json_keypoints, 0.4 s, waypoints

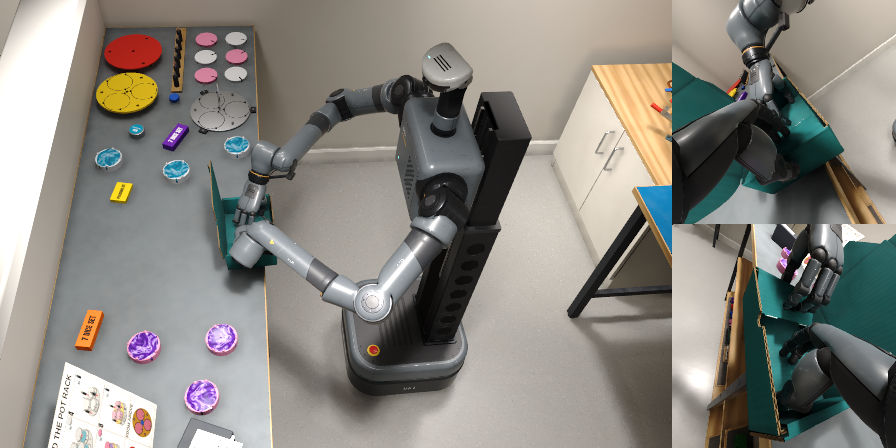R 556 -48 868, 1 0 -100, 54 84 1, 58, tips 16 8 123, 27 84 125, 6 81 124, -16 84 121. L 567 91 911, 1 -14 -99, -5 99 -14, 43, tips 17 -17 124, 26 -77 125, 6 -76 124, -15 -76 121. Base. Camera 523 1170 2408, -11 -61 -79, -99 11 5
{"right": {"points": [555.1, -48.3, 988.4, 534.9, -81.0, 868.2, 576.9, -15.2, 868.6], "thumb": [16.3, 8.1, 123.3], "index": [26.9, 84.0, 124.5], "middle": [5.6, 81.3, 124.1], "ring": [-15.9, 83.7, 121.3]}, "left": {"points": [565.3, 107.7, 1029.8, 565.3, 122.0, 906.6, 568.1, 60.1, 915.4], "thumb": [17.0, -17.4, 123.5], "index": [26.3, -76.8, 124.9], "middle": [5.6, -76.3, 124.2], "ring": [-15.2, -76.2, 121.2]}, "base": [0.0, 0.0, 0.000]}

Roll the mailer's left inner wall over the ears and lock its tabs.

{"right": {"points": [555.4, -50.8, 971.3, 538.1, -77.7, 851.3, 572.2, -24.0, 851.2], "thumb": [17.3, 11.6, 123.1], "index": [27.0, 82.2, 124.5], "middle": [5.6, 83.4, 124.0], "ring": [-15.9, 83.8, 121.3]}, "left": {"points": [572.5, 89.4, 1014.1, 571.8, 119.6, 893.9, 575.2, 57.6, 894.3], "thumb": [17.0, -17.1, 123.3], "index": [26.2, -75.5, 125.0], "middle": [5.6, -76.0, 124.1], "ring": [-15.7, -76.8, 121.2]}}
